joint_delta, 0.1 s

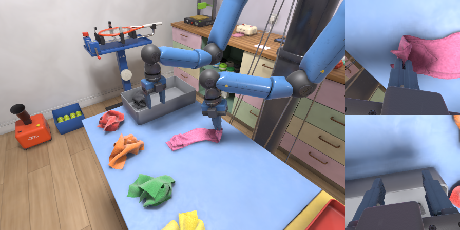R joints 2 17 92 0 -109 -92, 532 -233 128, 0 0 -100, 100 0 0, 60. L joints -40 9 90 -4 -113 72, 362 -4 63, -14 21 -97, 52 -81 -26, 2. Torso joints 757. Base. Camera 850 402 607, -42 -66 -62, -83 56 -3

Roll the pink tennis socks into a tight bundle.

L491540425494512510498 B500500500
